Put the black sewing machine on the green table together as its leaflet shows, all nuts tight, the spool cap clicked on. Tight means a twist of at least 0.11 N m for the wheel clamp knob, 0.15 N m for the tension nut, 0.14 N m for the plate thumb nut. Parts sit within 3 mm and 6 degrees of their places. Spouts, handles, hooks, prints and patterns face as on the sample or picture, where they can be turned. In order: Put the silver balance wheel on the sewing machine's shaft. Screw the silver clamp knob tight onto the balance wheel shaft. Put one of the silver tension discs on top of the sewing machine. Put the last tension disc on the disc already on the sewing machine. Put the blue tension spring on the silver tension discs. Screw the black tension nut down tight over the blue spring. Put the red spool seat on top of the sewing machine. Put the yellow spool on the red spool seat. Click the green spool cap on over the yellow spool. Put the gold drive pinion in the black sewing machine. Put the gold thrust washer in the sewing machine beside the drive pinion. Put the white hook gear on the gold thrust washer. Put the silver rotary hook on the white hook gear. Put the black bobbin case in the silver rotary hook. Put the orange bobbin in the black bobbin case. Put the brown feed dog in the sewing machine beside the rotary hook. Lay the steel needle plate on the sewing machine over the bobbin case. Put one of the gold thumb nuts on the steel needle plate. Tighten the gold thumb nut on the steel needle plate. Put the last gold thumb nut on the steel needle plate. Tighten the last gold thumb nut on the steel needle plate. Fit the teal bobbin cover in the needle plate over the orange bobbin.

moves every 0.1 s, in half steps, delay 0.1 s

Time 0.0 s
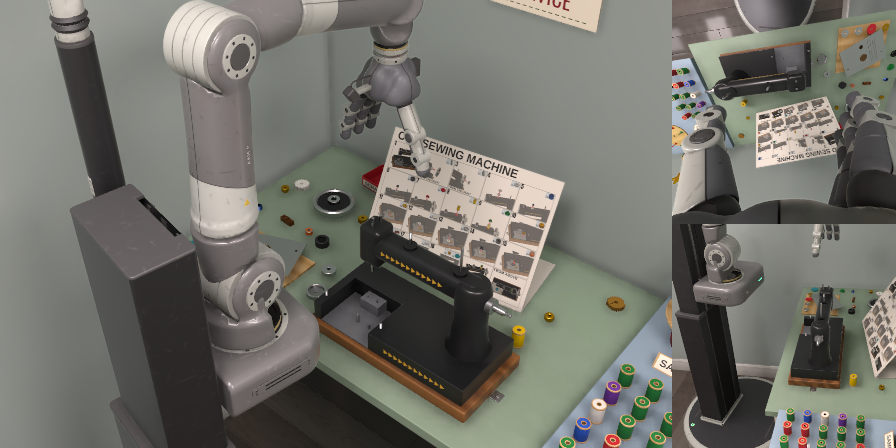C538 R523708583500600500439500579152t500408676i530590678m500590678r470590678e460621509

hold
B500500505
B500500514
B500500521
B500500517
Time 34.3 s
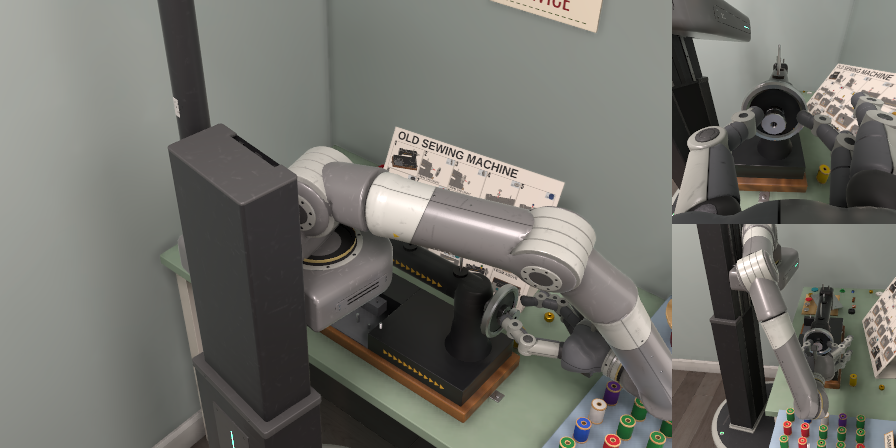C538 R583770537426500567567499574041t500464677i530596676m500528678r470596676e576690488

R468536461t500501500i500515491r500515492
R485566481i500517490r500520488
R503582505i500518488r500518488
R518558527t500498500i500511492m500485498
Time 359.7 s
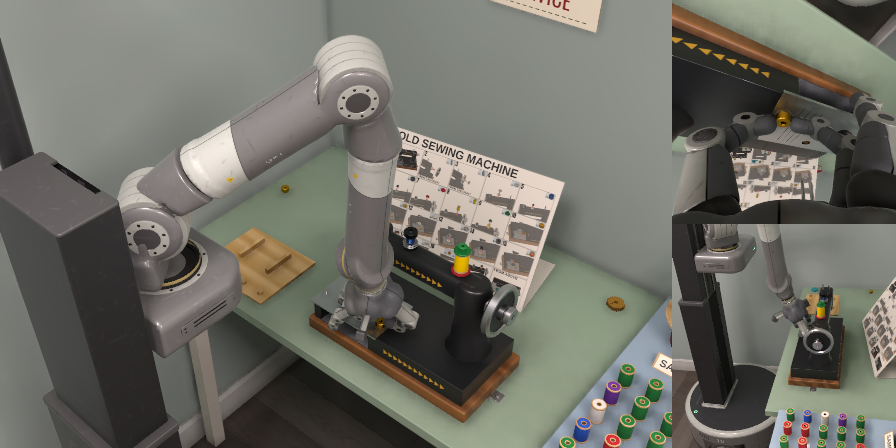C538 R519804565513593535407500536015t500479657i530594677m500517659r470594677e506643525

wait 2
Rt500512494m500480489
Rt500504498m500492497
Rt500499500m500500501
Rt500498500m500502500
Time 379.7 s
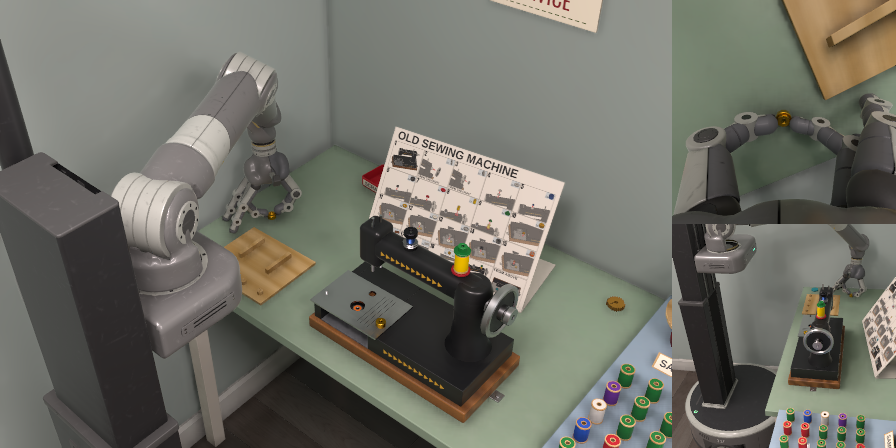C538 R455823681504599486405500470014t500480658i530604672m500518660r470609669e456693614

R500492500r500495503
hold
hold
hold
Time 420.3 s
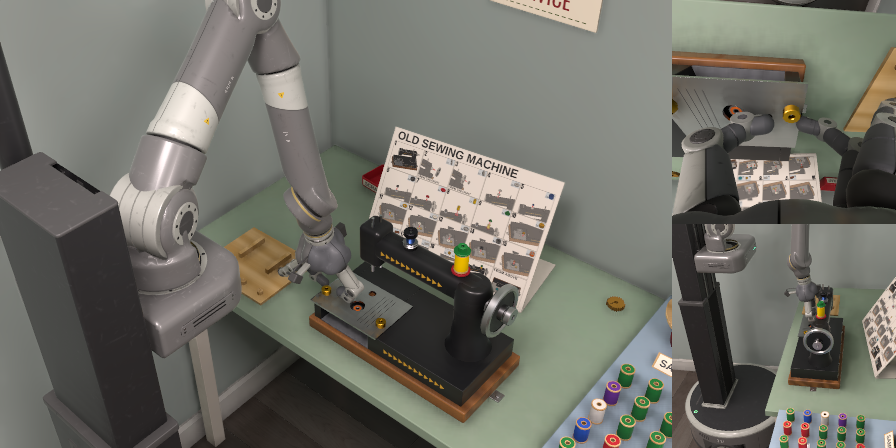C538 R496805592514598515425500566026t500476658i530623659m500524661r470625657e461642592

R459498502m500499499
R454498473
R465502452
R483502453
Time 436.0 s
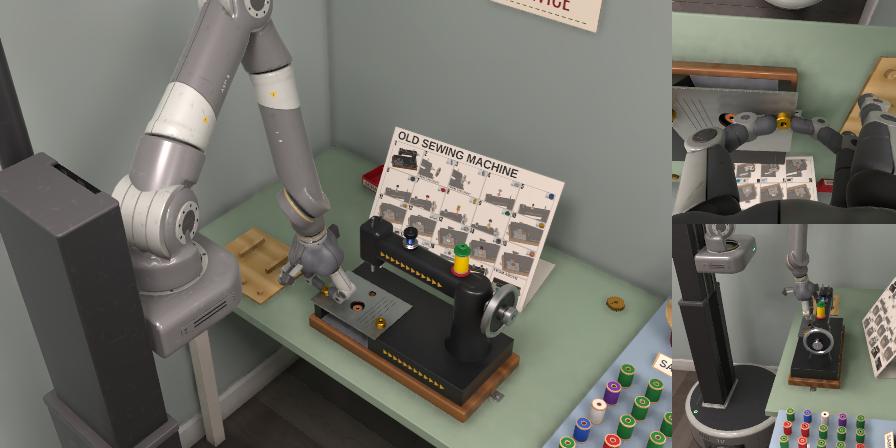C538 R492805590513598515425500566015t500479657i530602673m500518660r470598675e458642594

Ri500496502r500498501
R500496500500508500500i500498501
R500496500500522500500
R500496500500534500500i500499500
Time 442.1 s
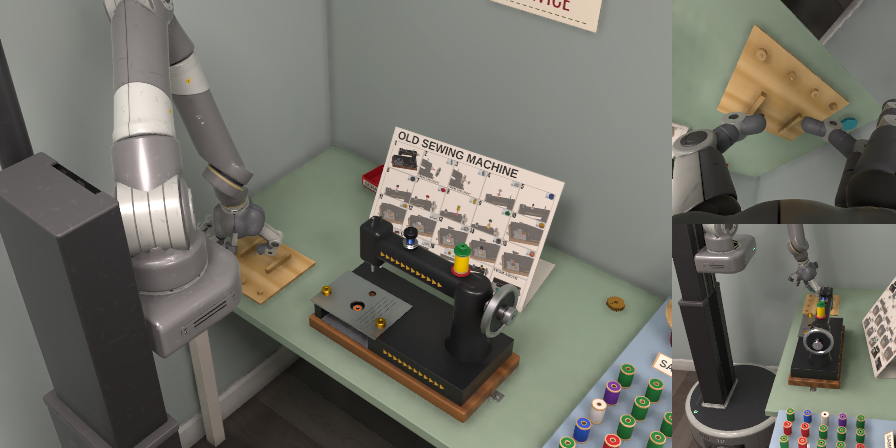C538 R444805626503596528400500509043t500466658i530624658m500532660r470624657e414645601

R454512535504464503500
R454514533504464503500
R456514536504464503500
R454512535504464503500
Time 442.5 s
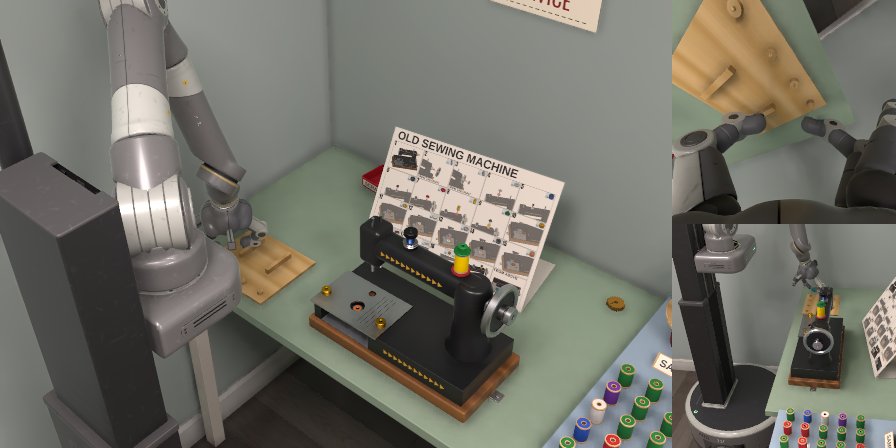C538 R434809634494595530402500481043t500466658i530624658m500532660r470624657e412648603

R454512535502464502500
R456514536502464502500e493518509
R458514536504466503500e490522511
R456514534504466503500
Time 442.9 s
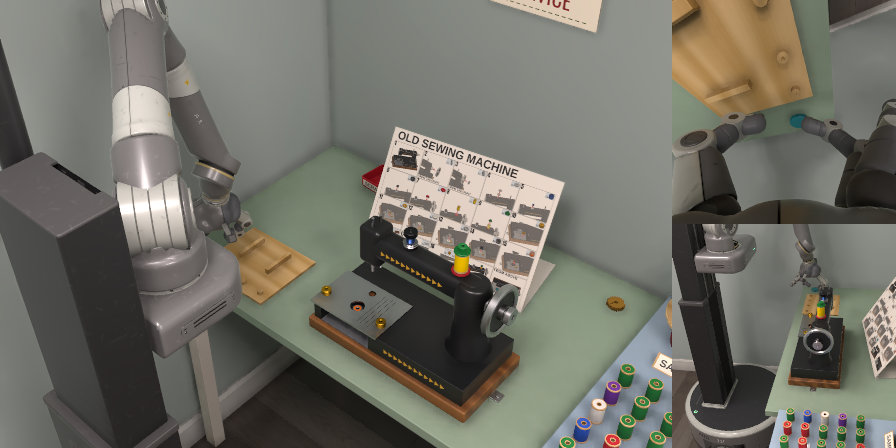C538 R423812642484594529411499454043t500466658i530624658m500532660r470624657e411652605

R459510532502468502500
R465510527502474502500
R472508524502478502500
R475506518502480502500
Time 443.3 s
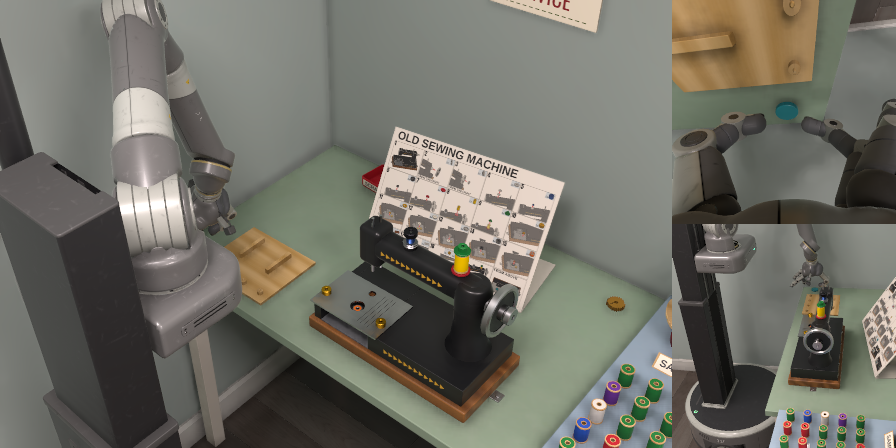C538 R414814649476594525425499434043t500466658i530624658m500532660r470624657e410656607

R482504513502486500500
R488504510500490500500
R493502507500494500500
hold
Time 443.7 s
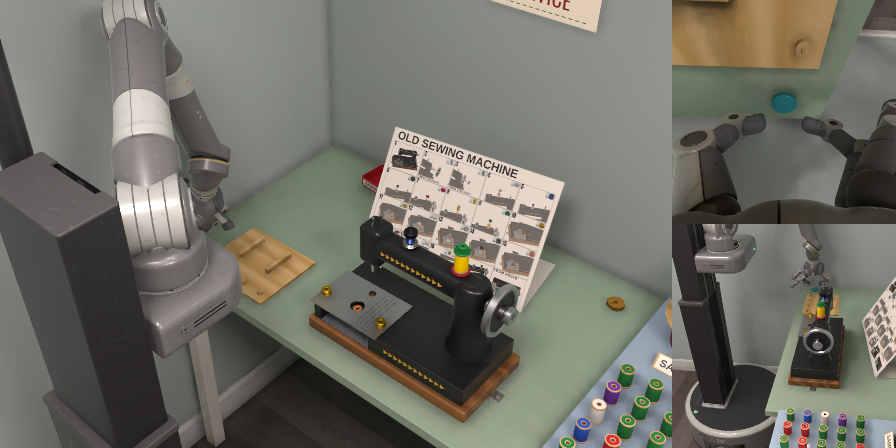C538 R410816652473593523433499425043t500466658i530624658m500532660r470624657e410659608

hold
hold
hold
hold
R498512500
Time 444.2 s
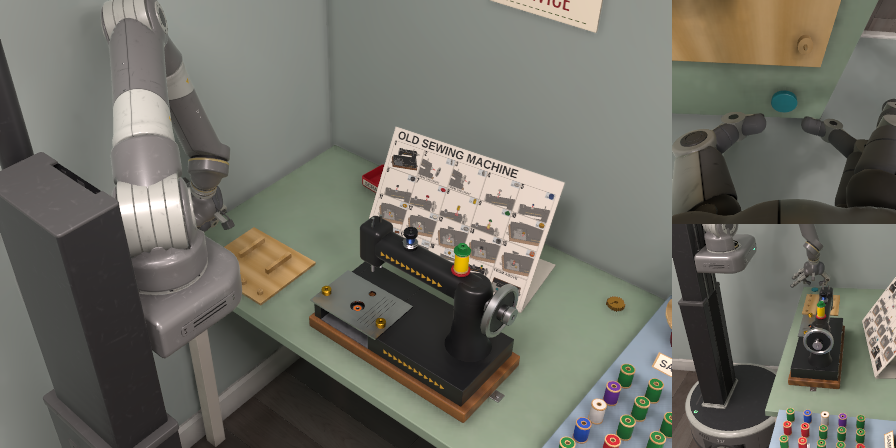C538 R409816653472593523434499425043t500466658i530624658m500532660r470624657e410659608

R498524498
R500528498
R500526500
R500520500
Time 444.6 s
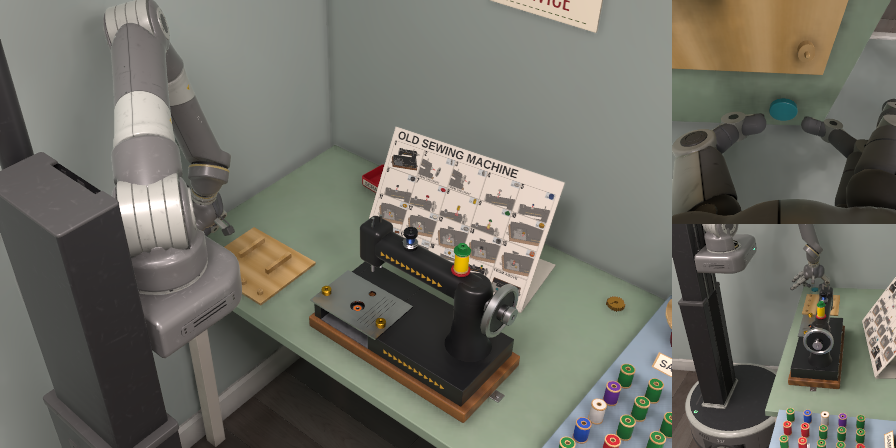C538 R409821653472593523434499425043t500466658i530624658m500532660r470624657e410662610

R500514500
hold
R500502498
hold
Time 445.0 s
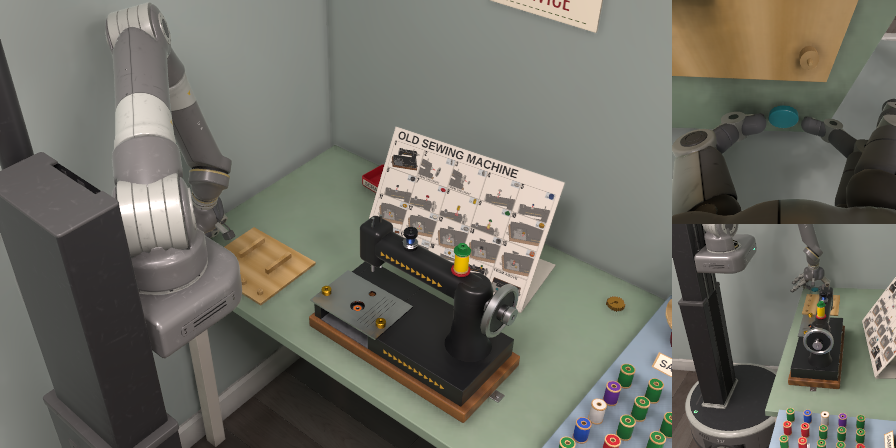C538 R409823653472593523434499425043t500466658i530624658m500532660r470624657e410665611

hold
Rt500501500m500496500
Rt500502500m500495500
Rt500507500m500495500
Rm500495500
Rm500495500
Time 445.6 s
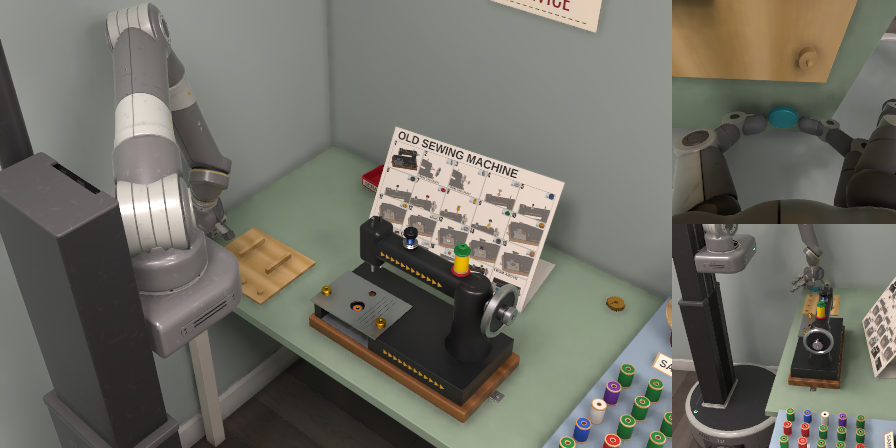C538 R409823653472593523434499425037t500468658i530624658m500528660r470624657e410665611

Rt500503500m500495500
Rt500499499m500498499
Rt500501499i500496504m500496498r500497503
Rt500501498i500493506r500494505
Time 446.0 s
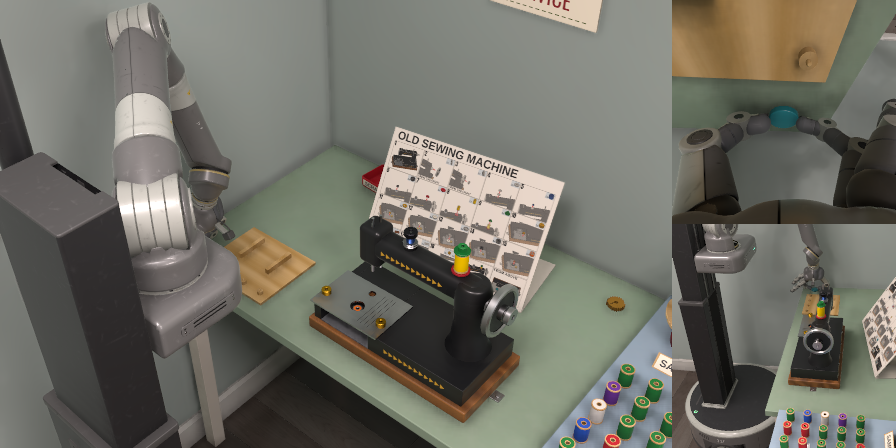C538 R409823652472593523434499425031t500471659i530624658m500525661r470624657e410665611

Rt500503499i500493506m500496499r500493506
Ri500494505r500492506
Ri500495504r500492506
Ri500497502r500492505
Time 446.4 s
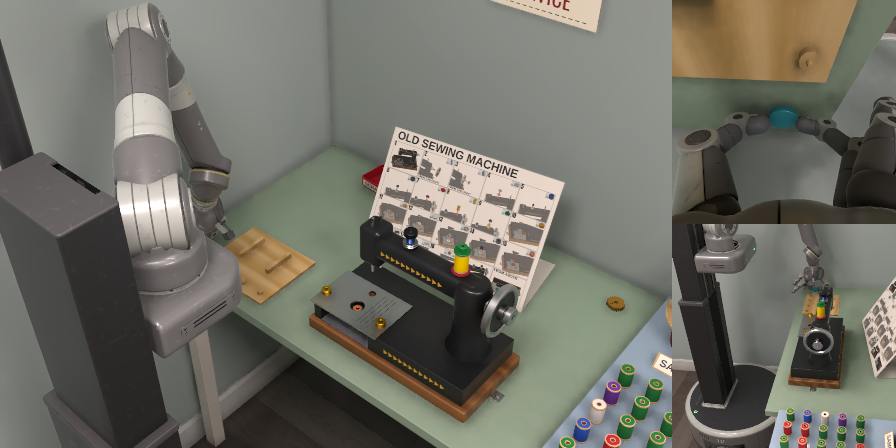C538 R409823653472593523434499425031t500470658i530617664m500525660r470617663e410665611

R500498500m500495498r500493505
R500490500i500499501r500494504
R502480498i500496502
R507468495500502502500i500497502
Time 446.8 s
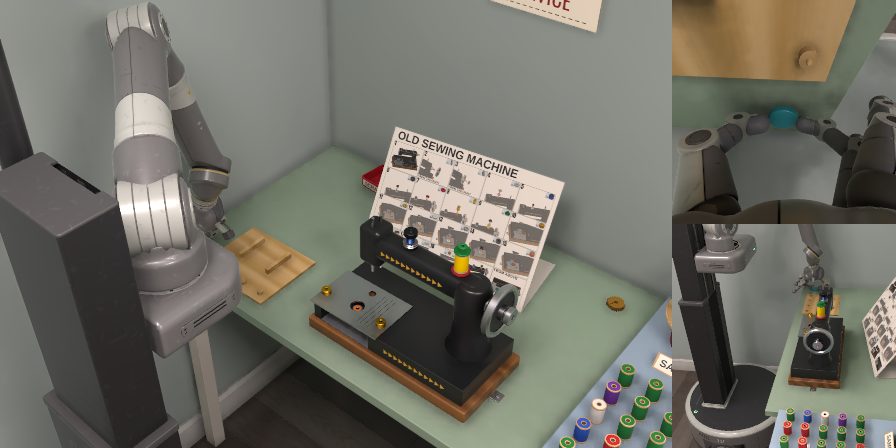C538 R409823653472593523434499425031t500471658i530614666m500525660r470608669e410665610

R512460490500506502500
R529464472498510502500i500497502r500499501e510464485
R545472458496514501500
R554476450495518503500
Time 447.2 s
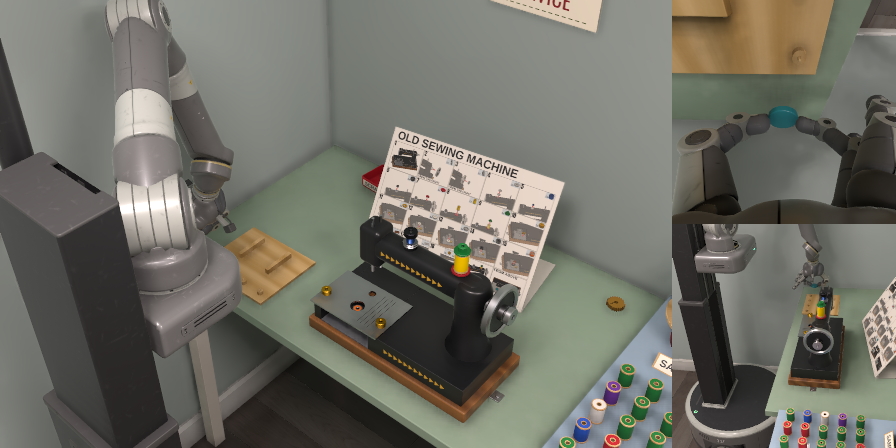C538 R413815649473593523431498428031t500471658i530610668m500525660r470606671e411657608

R559476445495518503500
R562476443495516503500
R562478443497514504500
R562480443495516503500e534480489
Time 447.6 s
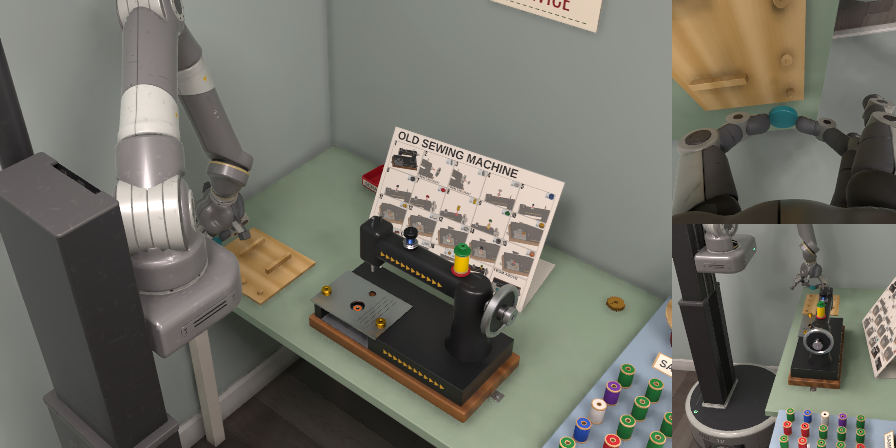C538 R425809637474593524422494438031t500471658i530608670m500525660r470606671e419650605

R560480443495516503500
R560480441498514502500
R562480443498514502500
R560480443495516503500
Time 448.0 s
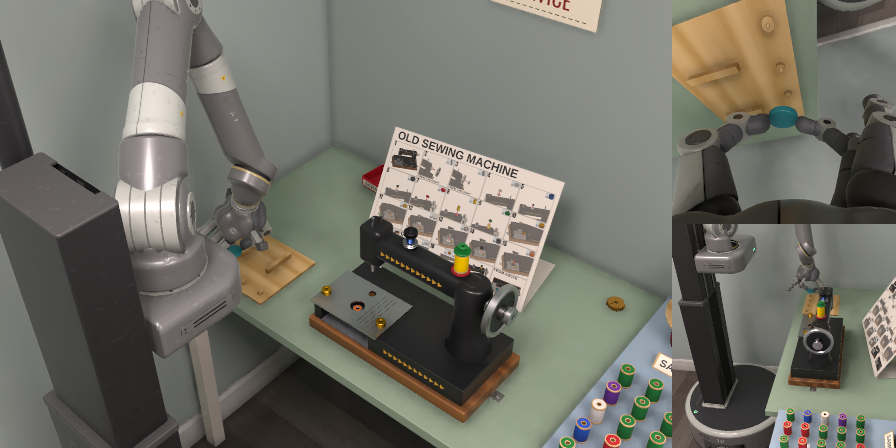C538 R439805624475593525415491448031t500471658i530608670m500525660r470606671e428646602

R560482443495516503500e544486489
R562482441497516504500e544490489
R562482441497514504500e547490485
R560482441497514504500e549490483
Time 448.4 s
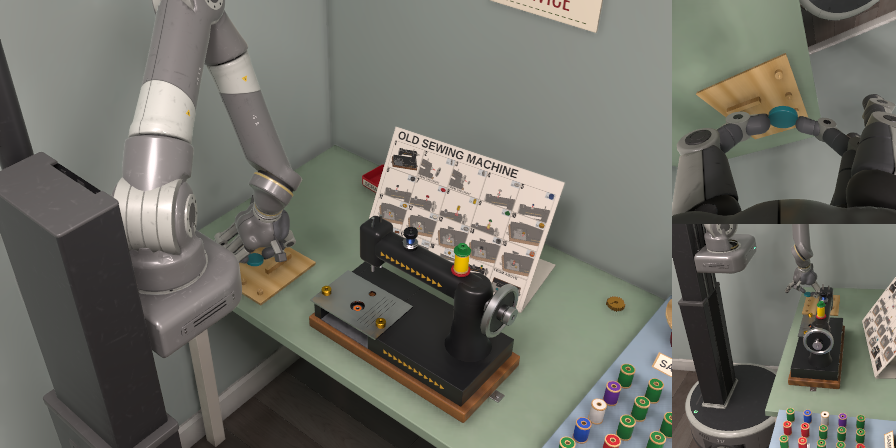C538 R453800611475593526410488459031t500471658i530608670m500525660r470606671e438643599

R560482443497516504500e549492481
R560482443497516504500e549494481
R562484441497516504500e552496480
R562486441497516504500e552498480
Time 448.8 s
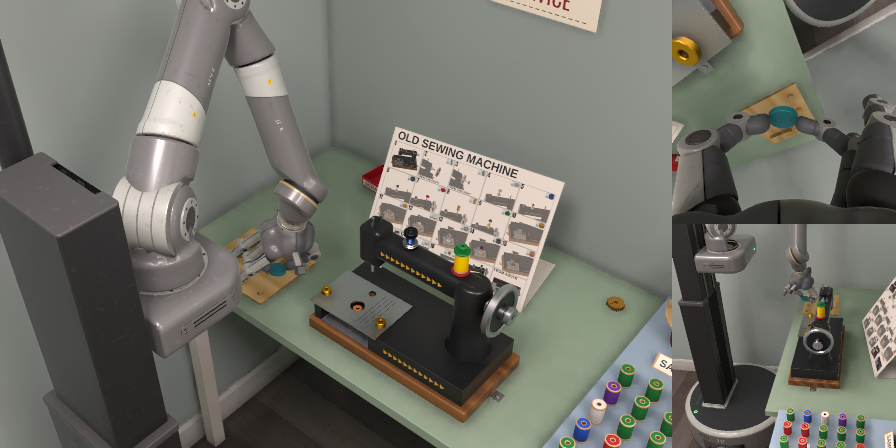C538 R466796598476593528406484470031t500471658i530608670m500525660r470605671e449640595

R562490441500518502500e552502480
R564494443500520498500
R565498447501520496500
R563506457501522494500
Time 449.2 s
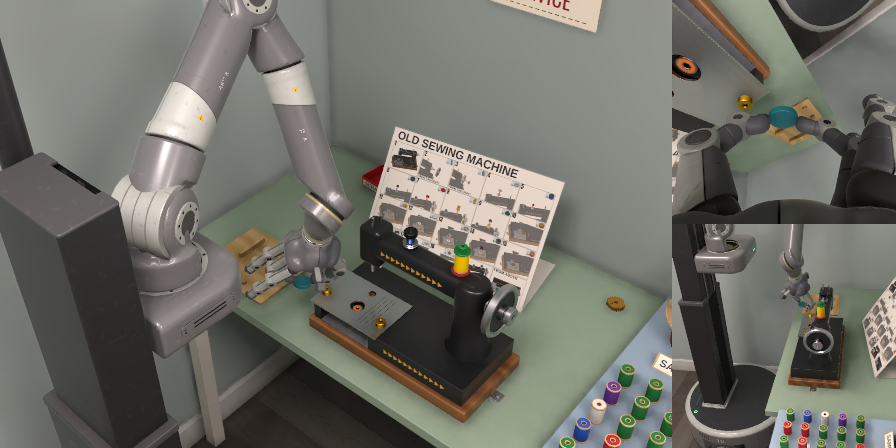C538 R480794585479593531403483484031t500471658i530608670m500525660r470605671e461641590

R562514467502524490500
R556518478502522488500
R549518487502520490500
R543518497502516490500
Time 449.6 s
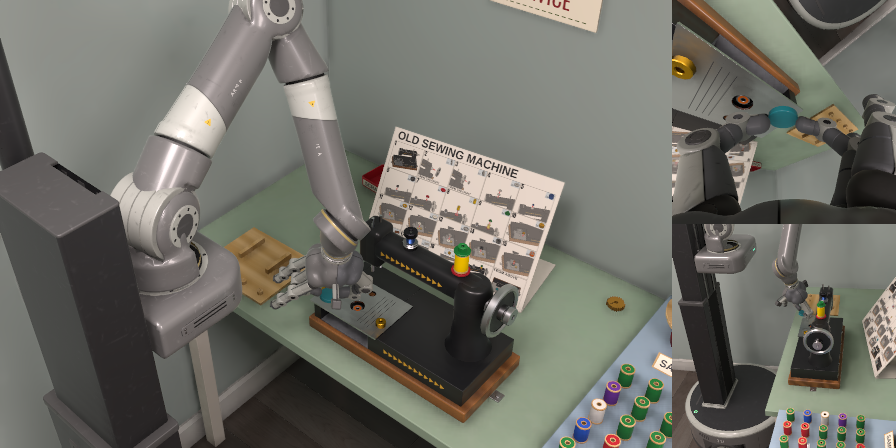C538 R494796577490593535401489500031t500471658i530608670m500525660r470605671e471644587

R540518502500514490500e511520510
R536514506499512492500e504518511
R528510504499510494500
R522508503501508496500
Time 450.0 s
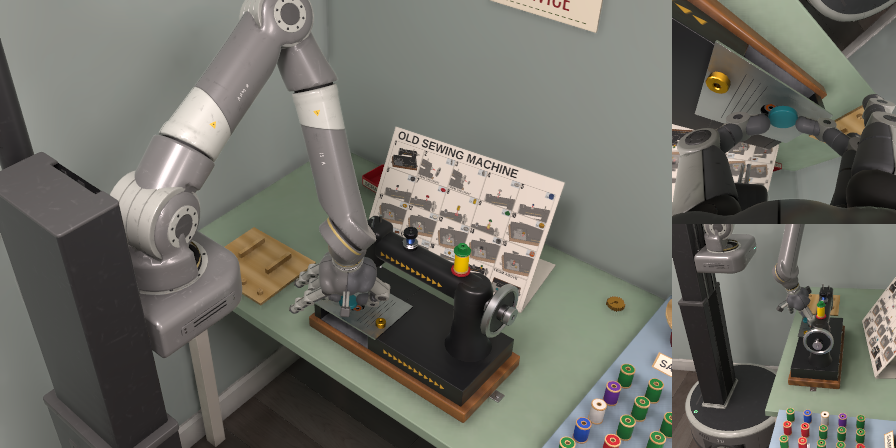C538 R504800578500593536401496512031t500471658i530608670m500525660r470605671e475648589

R515506504501506496500
hold
R502500500
hold
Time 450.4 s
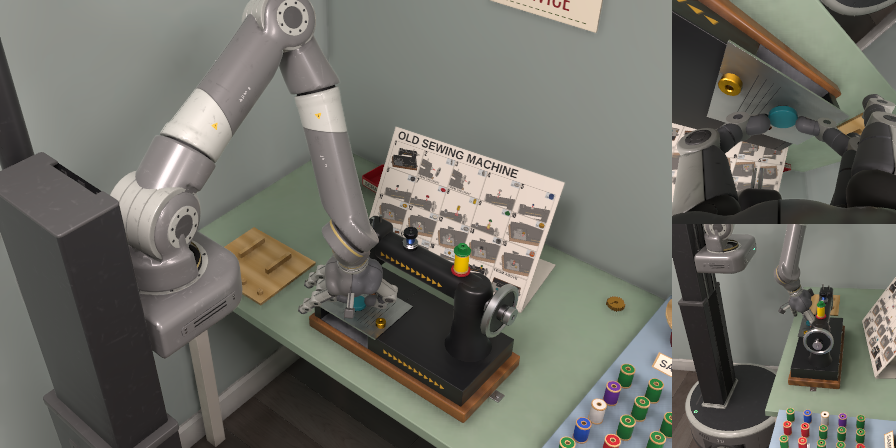C538 R507802578504593536401498516031t500471658i530608670m500525660r470605671e475650589

hold
hold
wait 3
R500502502
R499506504
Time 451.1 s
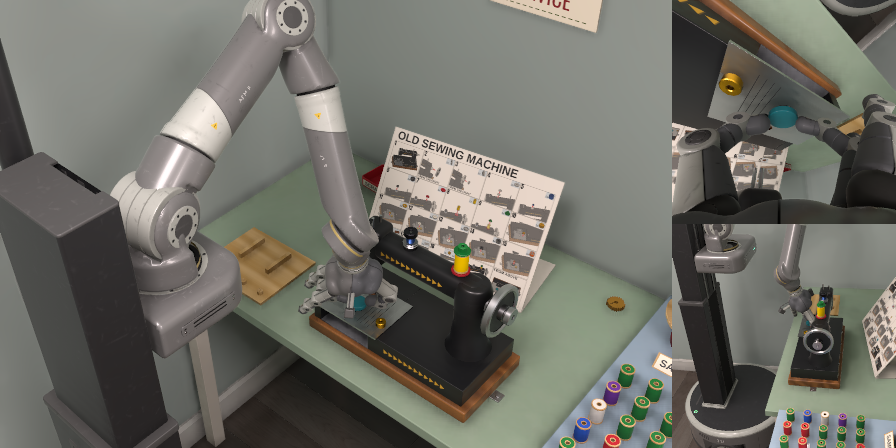C538 R507802578504593536401498516031t500471658i530608670m500525660r470605671e475650589

R499508504
R501508506
R501508504
R500506502
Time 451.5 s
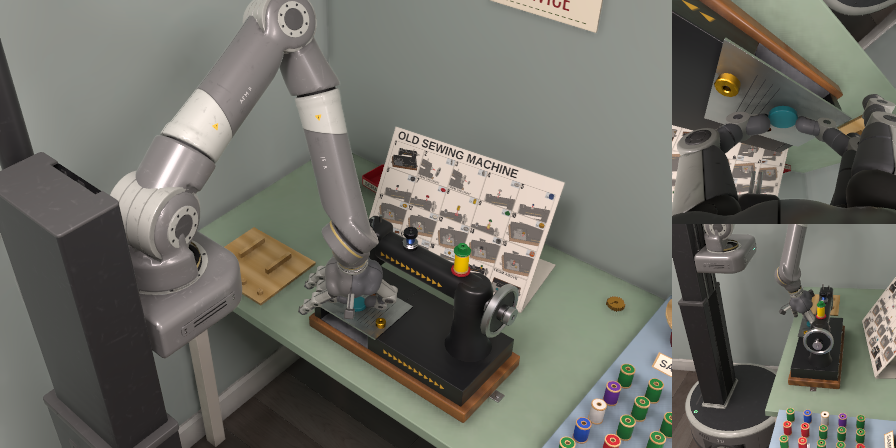C538 R507803579504593536401498516031t500471658i530608670m500525660r470605671e476651590

R500506500
R500508500
R500508498
hold
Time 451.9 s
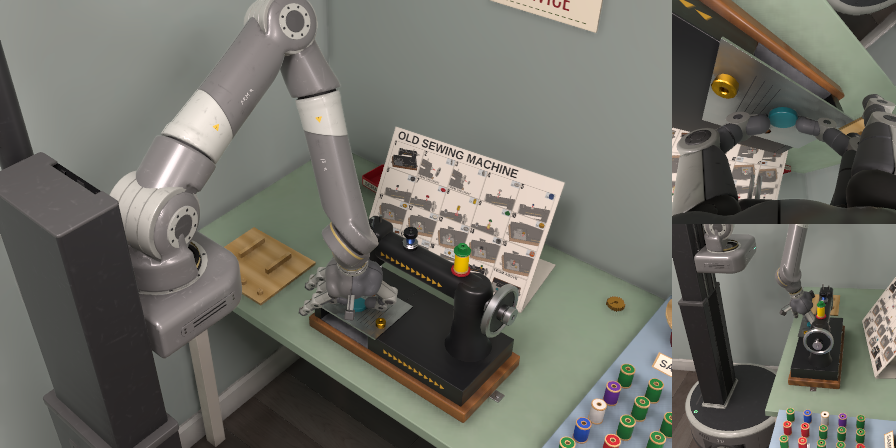C538 R507804579504593536401498516031t500470658i530608670m500525660r470605671e476652590

hold
R500500500
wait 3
Rt500502499i500499500m500496498
Rt500501500m500499500
Rt500499500i500501500m500501500
Rt500497500m500502500
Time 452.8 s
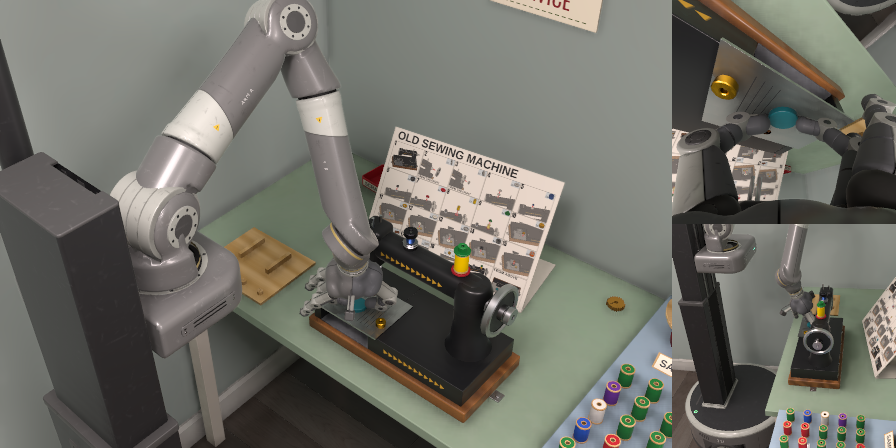C538 R507805579504593536401498516031t500471658i530607670m500525660r470605671e476652590

Rt500496500m500504500
hold
Rt500499500i500506495m500503500r500508495
Ri500508494r500513491
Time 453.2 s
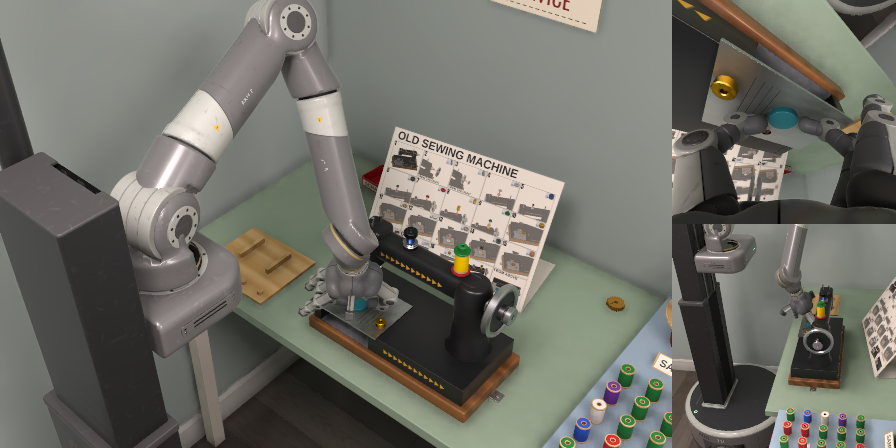C538 R507805579504593536401498516038t500467658i530608670m500529660r470606671e476652590

Ri500510493r500514490
Ri500511492r500511491
Ri500508493
Ri500505495r500503497
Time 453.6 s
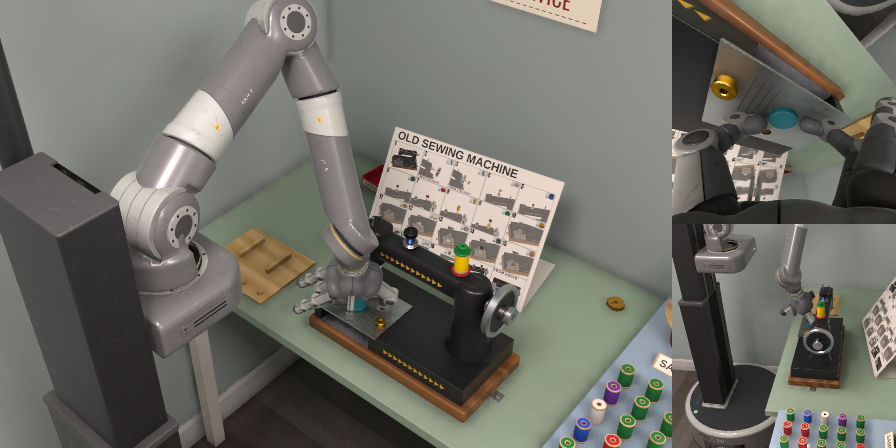C538 R507805579504593536401498516039t500467658i530621660m500530660r470621660e476652590

Ri500504497r500505496
R500498498r500503497
R497486493i500504496r500504496
R495470483502500498500r500502498
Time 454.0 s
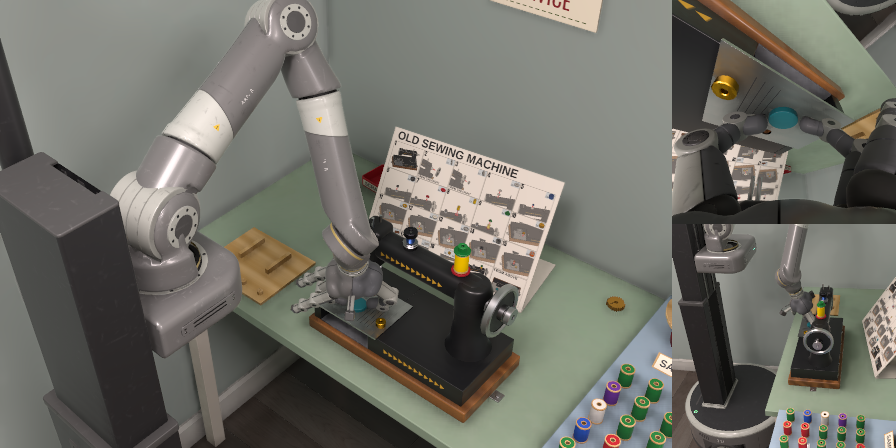C538 R507804579504593536401498516039t500467658i530624658m500530660r470623659e476652590

R496460461
R501460439
R505466428
R508474424
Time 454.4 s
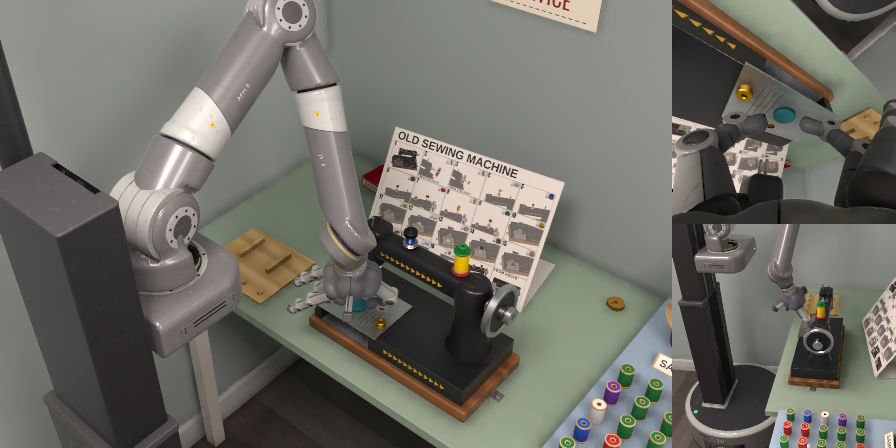C538 R507796569505593537401499516039t500467658i530625657m500530660r470625657e477646585

R509480431498500502500
R509482441
R505486454e517500484
R503490466e512502490
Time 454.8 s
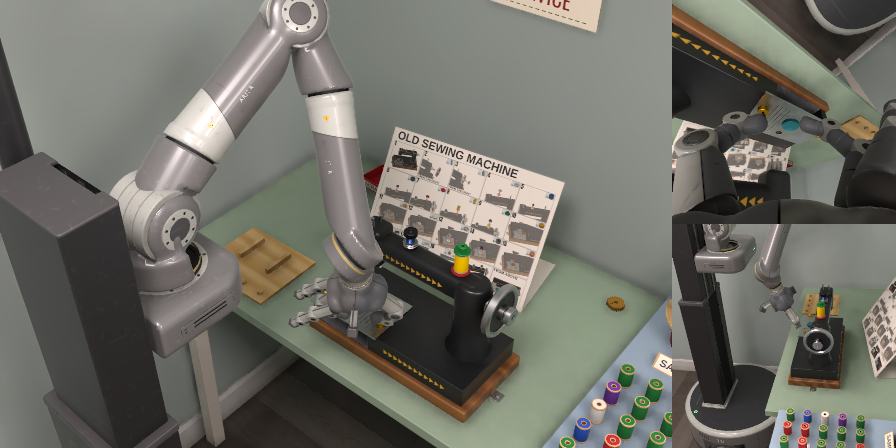C538 R509791554505593536401499516039t500467658i530625657m500530660r470625657e482643578

R503494480
hold
R500500500
hold
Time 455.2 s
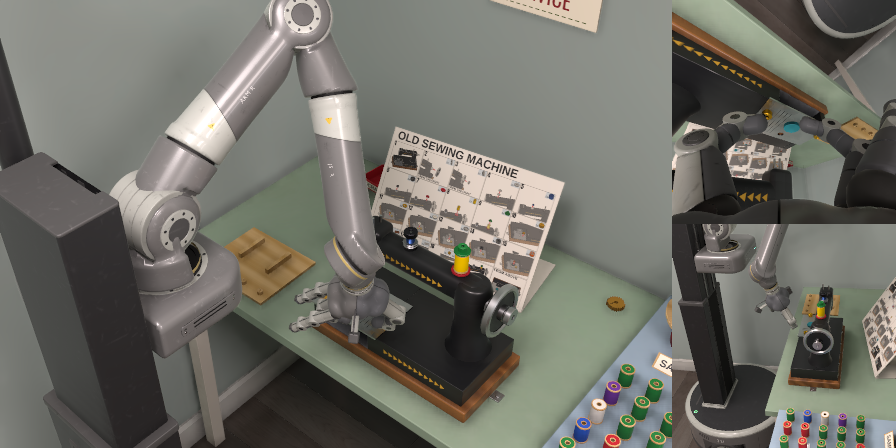C538 R509790551504593536401498516039t500467658i530625657m500530660r470625657e484643576

hold
hold
hold
hold
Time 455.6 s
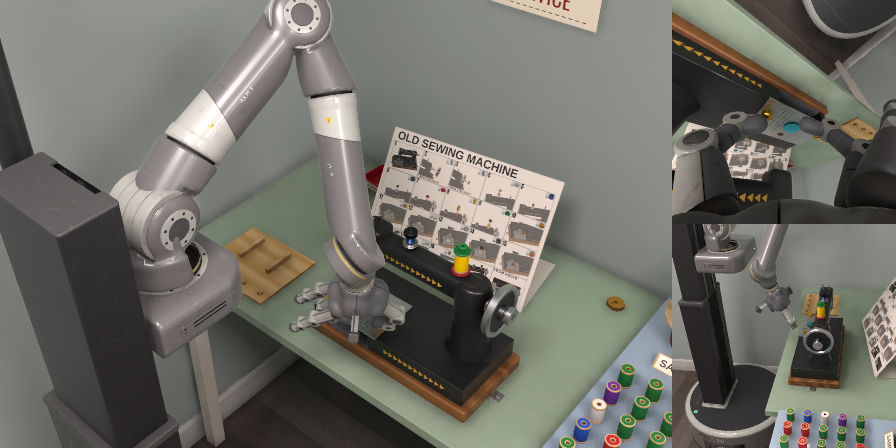C538 R509790551504593536401498516039t500467658i530625657m500530660r470625657e484643576

hold
hold
hold
hold
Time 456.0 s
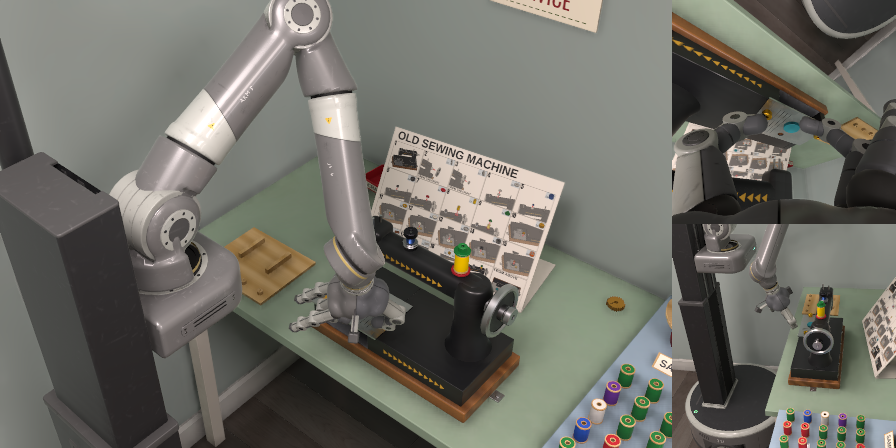C538 R509790551504593536401498516039t500467658i530625657m500530660r470625657e484643576

done
